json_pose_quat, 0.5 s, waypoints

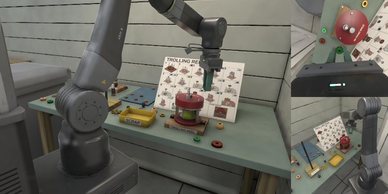R 532 -149 194, 0 -1 -100, 71 70 0, 23. Base. Camera -208 -483 417, 70 63 -33, 67 -74 2
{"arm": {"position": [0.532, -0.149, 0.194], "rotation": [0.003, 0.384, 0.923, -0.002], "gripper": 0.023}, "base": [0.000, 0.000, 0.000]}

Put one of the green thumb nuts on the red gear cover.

{"arm": {"position": [0.519, -0.126, 0.180], "rotation": [0.000, 0.179, 0.984, -0.001], "gripper": 0.000}}
